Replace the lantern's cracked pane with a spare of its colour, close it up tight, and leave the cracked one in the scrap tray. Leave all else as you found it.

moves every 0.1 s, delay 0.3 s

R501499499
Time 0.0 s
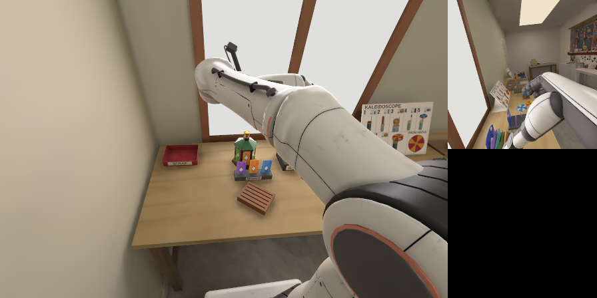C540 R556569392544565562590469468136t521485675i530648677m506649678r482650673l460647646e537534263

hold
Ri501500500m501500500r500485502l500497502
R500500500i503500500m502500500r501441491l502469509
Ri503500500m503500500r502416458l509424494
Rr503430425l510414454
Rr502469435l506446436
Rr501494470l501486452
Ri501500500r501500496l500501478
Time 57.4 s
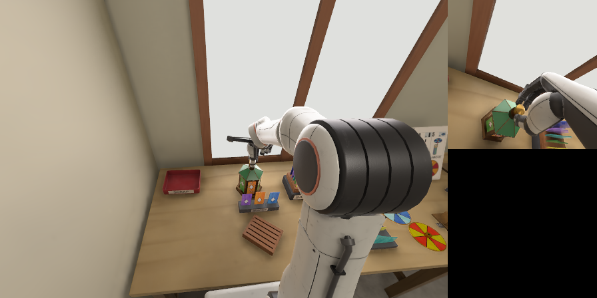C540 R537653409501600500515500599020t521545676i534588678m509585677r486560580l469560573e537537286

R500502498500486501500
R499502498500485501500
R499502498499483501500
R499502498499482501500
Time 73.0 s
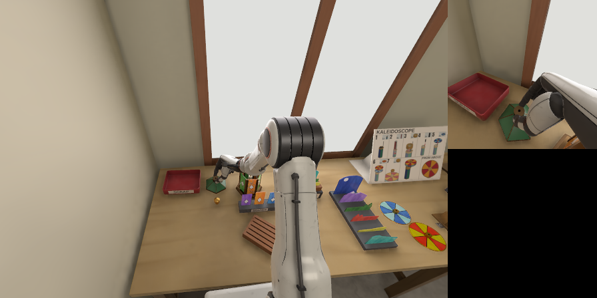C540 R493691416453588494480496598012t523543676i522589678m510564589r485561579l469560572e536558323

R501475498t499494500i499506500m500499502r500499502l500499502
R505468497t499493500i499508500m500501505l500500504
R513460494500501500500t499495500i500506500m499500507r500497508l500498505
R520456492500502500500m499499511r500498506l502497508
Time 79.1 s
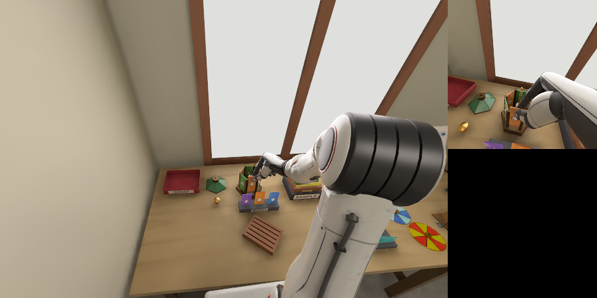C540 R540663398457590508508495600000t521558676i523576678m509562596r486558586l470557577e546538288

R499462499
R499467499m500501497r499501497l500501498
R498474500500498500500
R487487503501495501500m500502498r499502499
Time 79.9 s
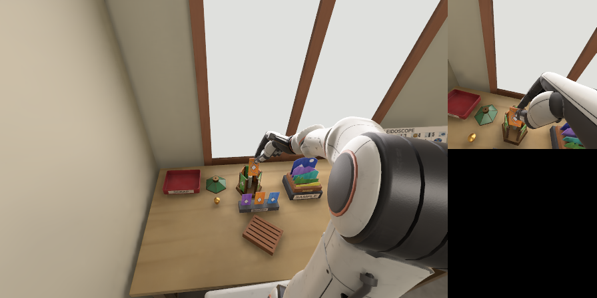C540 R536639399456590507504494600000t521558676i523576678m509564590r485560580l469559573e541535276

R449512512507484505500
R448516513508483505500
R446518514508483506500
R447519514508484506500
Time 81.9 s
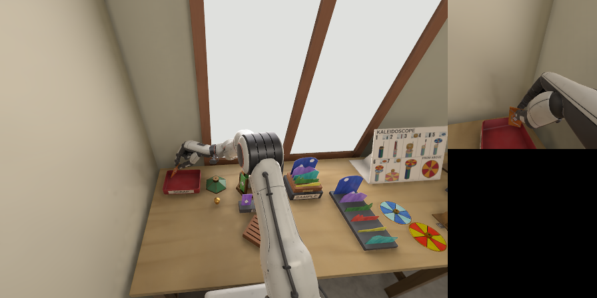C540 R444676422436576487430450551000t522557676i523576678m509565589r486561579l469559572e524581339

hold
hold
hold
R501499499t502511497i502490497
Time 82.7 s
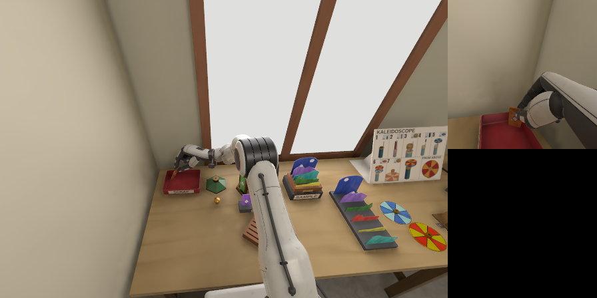C540 R443681423436576488431449551000t522557676i524577678m509565589r486561579l469559572e523584341

R504503497503503493500t500498500i499502500
R507507495503504490500t500494500i499506500m500499502r500499502l500499502
R510511492503503488500t500489500i499511500m500501505l500500504
R510515492502503487500t500484500i499516500m500499507r500497508l500499505
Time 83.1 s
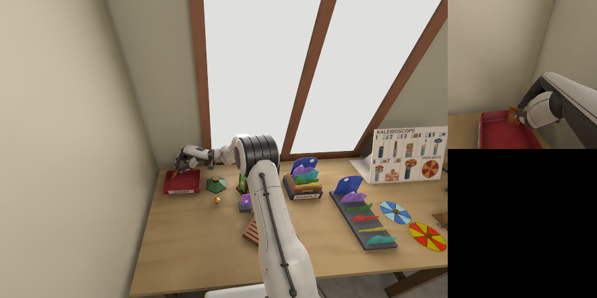C540 R445682423440580493429452552000t521554677i523579678m509565589r486561579l469559572e523580338

R509517493500503486500t500486500i499514500m500498511r500498506l501497508
R508519493500502486500r500499504
R507518494500501486500m500500503r500500503l501499503
R507515493500501487500m499500503r500500503l501500502
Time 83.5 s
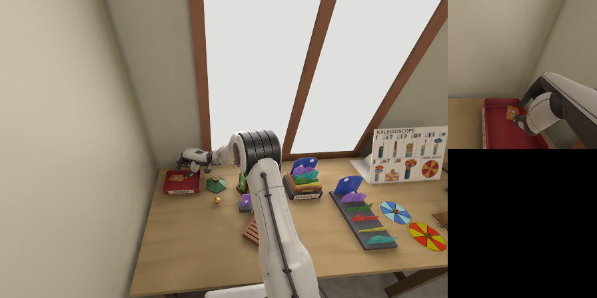C540 R450690420458591497423467555020t521537677i522596678m509562600r486558587l469557580e521574334

R507512493501501488500l501500502
R509507494500501491500r500500503
R509502495499501494500m500500502r500500503l501499502
R506500496r500500503
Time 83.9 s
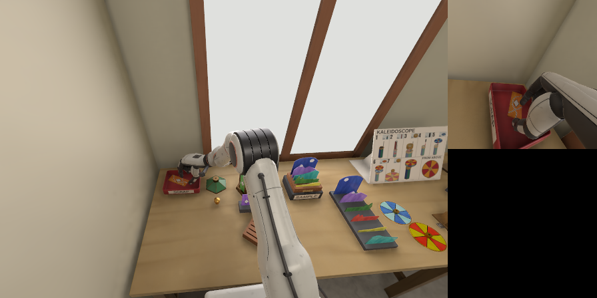C540 R454697417475597498419481556023t521535677i522598678m509562604r486558590l469556583e519571332

Rr500499502
hold
hold
R501490499
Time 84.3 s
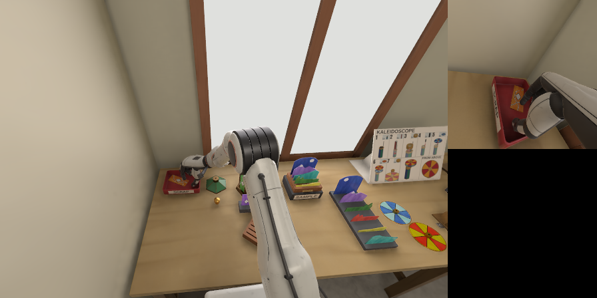C540 R456698416479598497419484557023t521535677i522598678m509562605r486557593l470555585e519570331

R501481499
R501473499
R502472498
R508471497499501500500
R517473494498504501500
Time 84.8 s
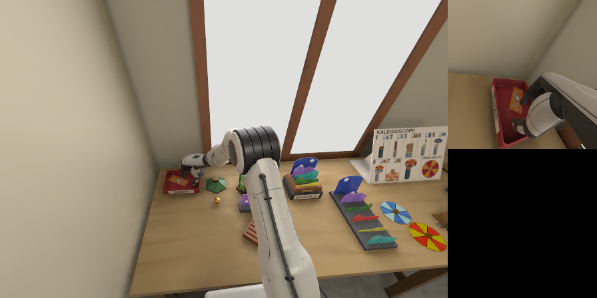C540 R456691416479598497419484557023t521535677i522598678m509562605r486557594l470555585e519566328

R530476489498508502500
R542479484497511503500
R549480482496513503500
R551480482496513503500
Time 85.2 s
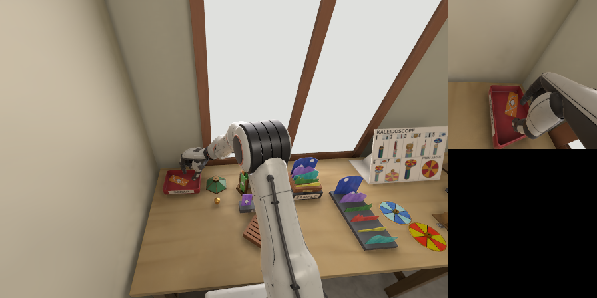C540 R463680414477597497423484562023t521535677i522598678m509562605r486557594l470555585e524558321

R553481481495513503500
R552482481495513503500
R552483481495513503500
R552484480495513503500
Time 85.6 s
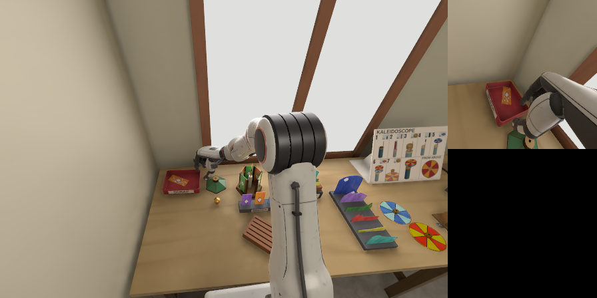C540 R481672407472596498437483575023t521535677i522598678m509562605r486557594l470555585e533547309

R553485480495514503500
R553487480495514502500
R552491481495513502500
R552495481496513503500
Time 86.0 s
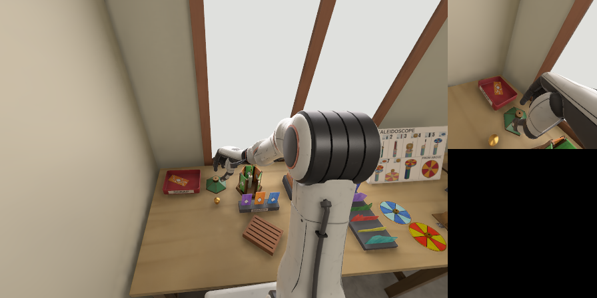C540 R503665399466594499455485588023t521535677i522598678m509562605r486557594l470555585e540540295

R554500480496514503500
R554503480495513502500
R553505480495513502500
R550506481495513502500
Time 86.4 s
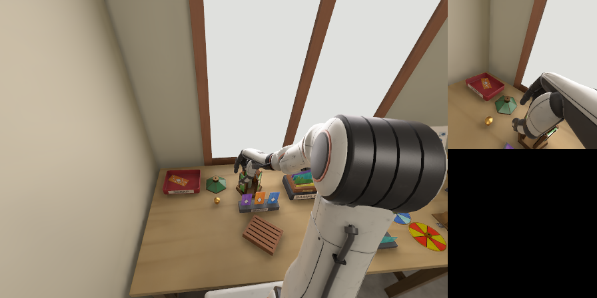C540 R525661391460592502475488596023t521535677i522598678m509562605r486557594l470555585e544537286

R543507484496511502500
R532507488497508501500
R517510493498505500500
R504511497
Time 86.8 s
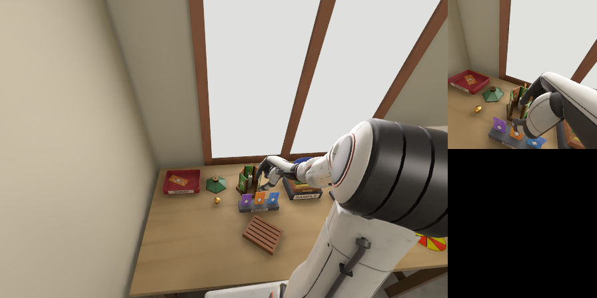C540 R549663382456590505497493600023t521535677i522598678m509562605r486557594l470555585e548537282

R499508500
hold
hold
R500500499
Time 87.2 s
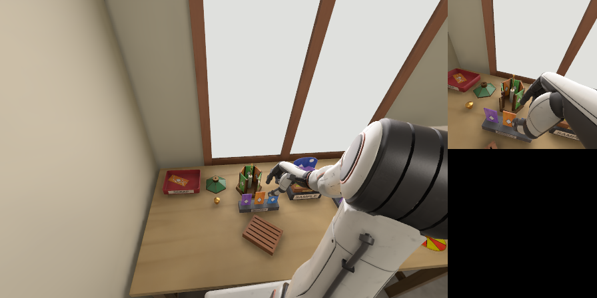C540 R553667380456590505502495600023t521535677i522598678m509562605r486557594l470555585e550537284

hold
hold
R499501500500501500500t500503500i500498500
R497503500t500505500i500495500
R495506500500501500500t500505500
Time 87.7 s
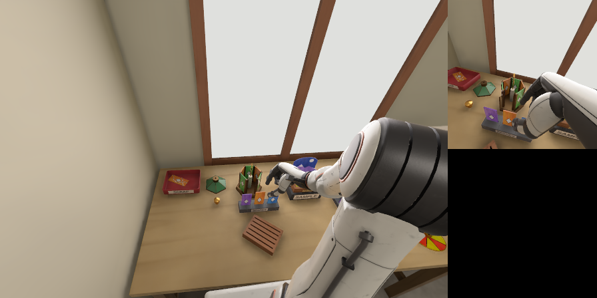C540 R553668380456590505502495600023t521535677i522598678m509562605r486557594l470555585e550537284

R493509500t500504500i500495500
R493511500500501500500t500504500i500495500
R493512501500501500500t500504500i500495500
R494511501t500504500i500495500
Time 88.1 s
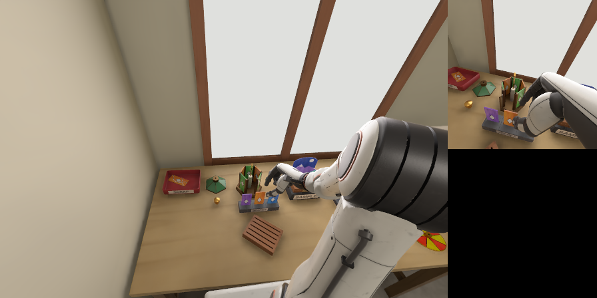C540 R551670381456590506503495600016t521540677i522593678m509562605r486557594l470555585e550538285

R495510500t500504500i500495500
R496507500t500504500i500494500
R497505499t499504500i500494500
R498502499t500504500i501494500
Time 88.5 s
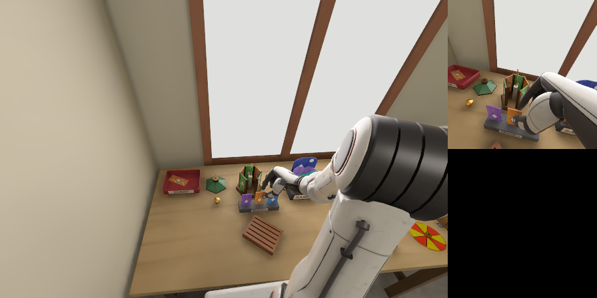C540 R548676381456590506504495600007t522546677i522586678m509562605r486557594l470555585e551539289

Rt500504500i501494500
Rt500505500i501494500
Rt500505500i501494500
Rt500505500i500495500
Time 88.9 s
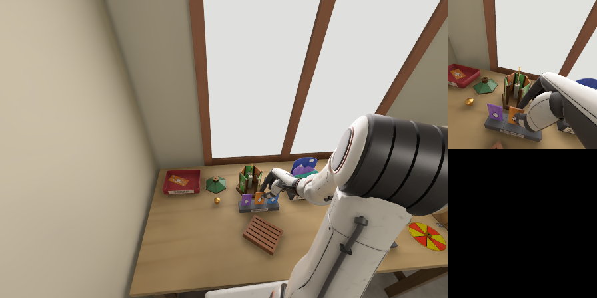C540 R547677381456590506504495600000t521550677i523580679m509562605r486557594l470555585e551539290

Rt500505500
Rt500505498i501493497m500500499r500500499l500501499
Rt501511496i502489496m500500496r500501496l501501497
Rt502516494i503486494m500500495r500500496l501500496
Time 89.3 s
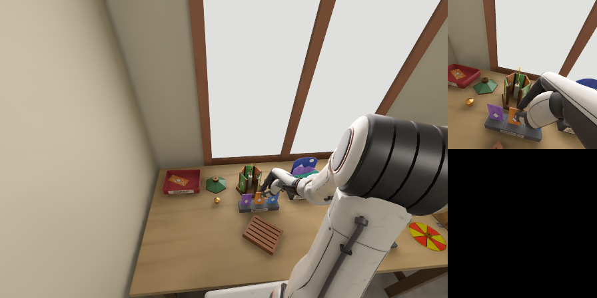C540 R547677381456590506504495600000t521554677i523575679m509562605r486557594l470555585e551539290

Rt502519494i502489496m500500495r500500496l501501496
R500499500t501517494m500500496r500500496l501501496
R500492500i501491496m500500496r500500496l501501496
R500483499m500500496r500501496l500501497
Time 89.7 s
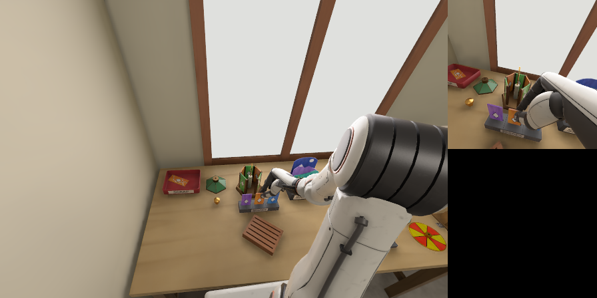C540 R547677381456590506504495600000t522552677i525571678m509562599r486557589l470556580e551539290

R500475499m500500496r500501496l500501497
R500470499m500500496r500501496l500501497
R500465500m500500496r499501496l500501497
R500461499m500501496l500501497
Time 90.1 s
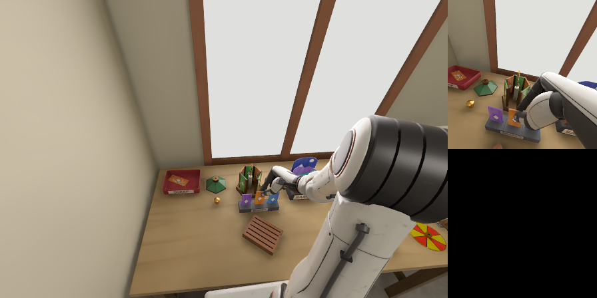C540 R548671381457590506504495600000t521552677i524570677m509562595r486558584l470557577e549538285

R499454500500501501500
R497450504t502518494m500502498r500502499
R491460518499501500500
R484474533499501500500
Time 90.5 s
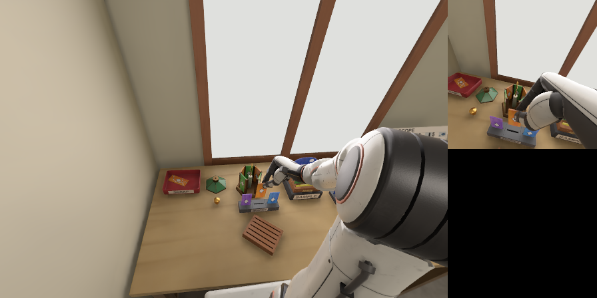C540 R547651382456590508506495600000t521552677i524570677m509563590r486558580l469559573e542535272

R482488537r499502499
R485497531
R492505518
R496509508501501501500
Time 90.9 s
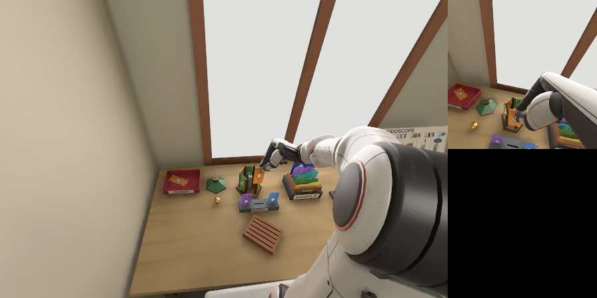C540 R542641393457590507507496600000t521552677i524570677m509564589r486560580l469559573e541534272

R499507501
hold
hold
hold
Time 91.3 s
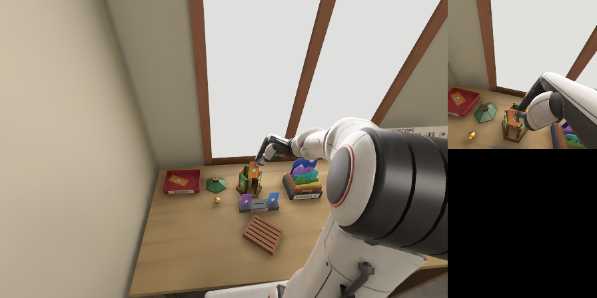C540 R540644398456590507507496600000t521552677i524570677m509564589r485561579l469559572e542535277

hold
R500502502498502499500
R499504503497503499500
R499506503498502499500i501492497
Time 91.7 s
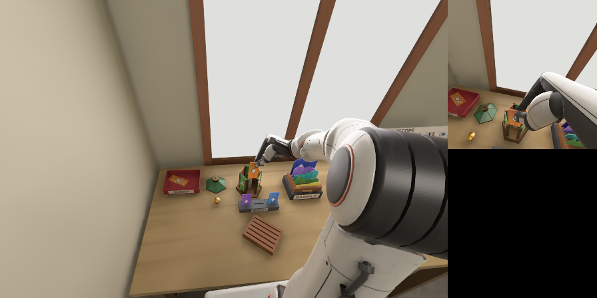C540 R540644398456590507508496600000t521552677i524570677m509564589r485561579l469559572e542535277

R500507501
R500507499
R500506499
hold
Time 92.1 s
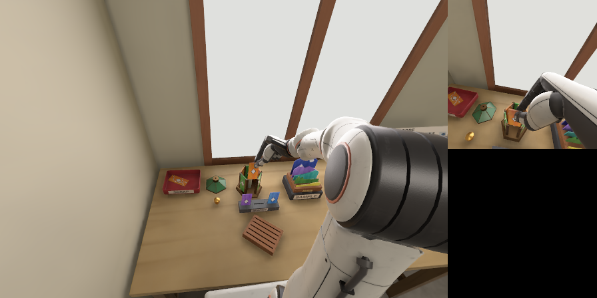C540 R540647399458590506510499599000t521552677i524570677m509564589r485561579l469559572e542536279

R501500499
hold
R500499499
hold
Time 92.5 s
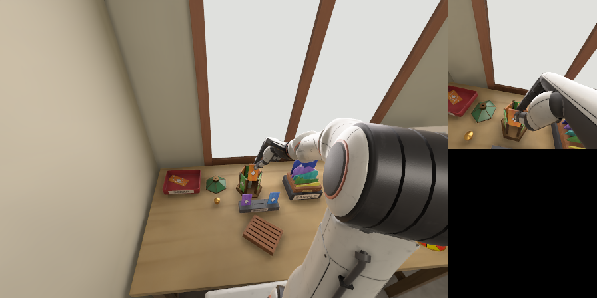C540 R540649399458590506510499599000t521552677i524570677m509564589r485561579l469559572e543536280

hold
R500508499
R500516499t503519494i501493497
R500523500
R501525500
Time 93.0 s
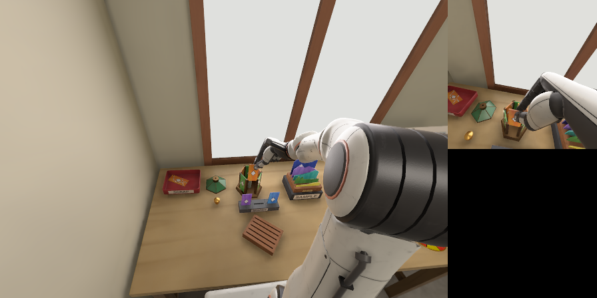C540 R540650399458590506510498599000t521552677i524570677m509564589r485561579l469559572e543536281

R500526499
R500525499
R500525499
R501524499
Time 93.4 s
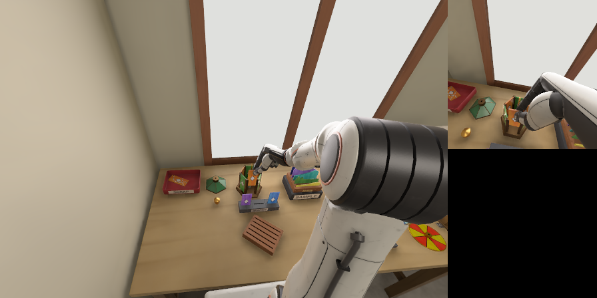C540 R540662399458590505510499599000t522552677i524571677m509564589r485561579l469559572e545538287

R500519499
R500513499
R500509499
R500507500
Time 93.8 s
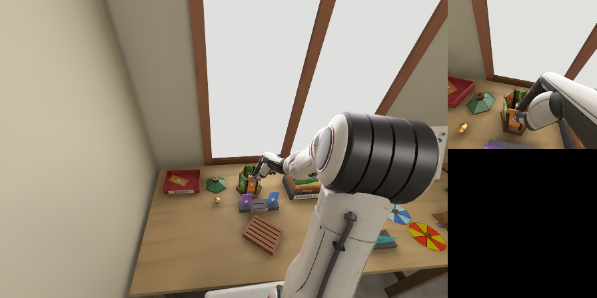C540 R540671399457590505510499599000t522552677i524571677m509564589r485561579l469559572e547541294

R500504500
hold
hold
R500501499t502515495i501495498
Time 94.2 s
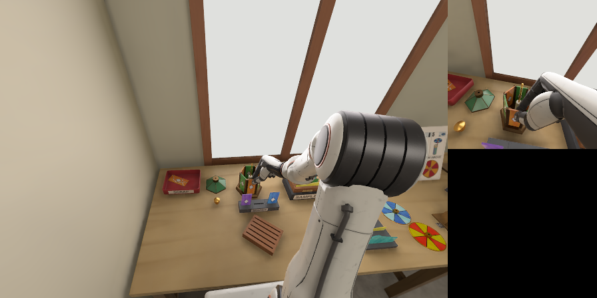C540 R540674399457590506510499599000t522552677i524570677m509564589r485561579l469559572e548542297

Rt501505499i500499500
Rt500499500i500501500l500500501
R500499499t500499500i500501500l500500501
R503493498t500498500i500502501l501500500
R506486498t500499499i499504501l501500500
R509480497t500496499i498509501m500499502r500499502l501499501
